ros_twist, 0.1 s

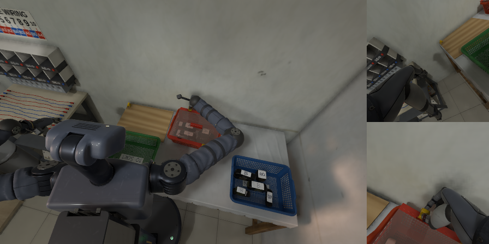R 650 -326 883, 12 16 -98, 96 -28 7, 2, tips 16 33 124, 16 56 125, 6 45 63, -10 42 56, -22 42 51. L 360 411 992, 0 0 -100, -98 20 0, 96, tips 15 12 123, 21 -106 124, 4 -106 125, -13 -107 122, -28 -104 102. Base. Camera -150 -250 1780, 60 -2 -80, -1 -100 2

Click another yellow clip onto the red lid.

right_twist: {linear: {x: 0.000, y: 0.000, z: -0.005}, angular: {x: 0.00, y: 0.00, z: 0.00}}
right_gripper: {position: 0.000}
right_thumb: {thumb_x: 0.000, thumb_y: 0.000, thumb_z: 0.000}
right_index: {index_x: 0.000, index_y: 0.000, index_z: 0.000}
right_middle: {middle_x: 0.000, middle_y: 0.000, middle_z: 0.000}
right_ring: {ring_x: 0.000, ring_y: 0.000, ring_z: 0.000}
right_little: {little_x: 0.000, little_y: 0.000, little_z: 0.000}
left_twist: {linear: {x: 0.000, y: 0.000, z: 0.000}, angular: {x: 0.00, y: 0.00, z: 0.00}}
left_gripper: {position: 0.096}
left_thumb: {thumb_x: 0.000, thumb_y: 0.000, thumb_z: 0.000}
left_index: {index_x: 0.000, index_y: 0.000, index_z: 0.000}
left_middle: {middle_x: 0.000, middle_y: 0.000, middle_z: 0.000}
left_ring: {ring_x: 0.000, ring_y: 0.000, ring_z: 0.000}
left_little: {little_x: 0.000, little_y: 0.000, little_z: 0.000}
cmd_vel: {linear: {x: 0.000, y: 0.000}, angular: {z: 0.00}}
